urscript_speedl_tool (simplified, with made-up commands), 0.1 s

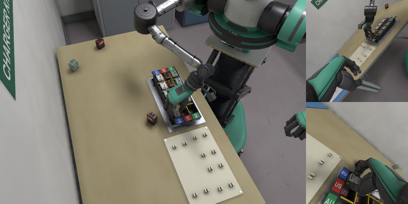R 98 885 607, -2 100 -1, -95 -2 -31, 24, tips 14 26 125, 24 64 126, 6 65 125, -10 42 56, -22 42 51. L 475 746 429, -5 100 0, 100 5 3, 13, tips 15 -33 124, 24 -61 126, 6 -61 125, -10 -41 66, -22 -39 60. Base. Camera 1751, 0 80 59, 100 0 0

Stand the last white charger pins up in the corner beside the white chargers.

right: speedl(in_tool([0.000, 0.000, 0.000, 0.00, 0.00, 0.00]), a=5)
right: rq_move(184)
right: set_thumb([-0.002, -0.021, 0.004])
right: set_index([0.001, 0.017, 0.003])
right: set_middle([0.001, 0.018, 0.004])
right: set_ring([0.000, 0.000, 0.000])
right: set_little([0.000, 0.000, 0.000])
left: speedl(in_tool([0.000, 0.000, 0.000, 0.00, 0.00, 0.00]), a=5)
left: rq_move(219)
left: set_thumb([0.000, 0.000, 0.000])
left: set_index([0.000, 0.000, 0.000])
left: set_middle([0.000, 0.000, 0.000])
left: set_ring([0.000, 0.000, 0.000])
left: set_little([0.000, 0.000, 0.000])
set_base([0.000, 0.000, 0.00])
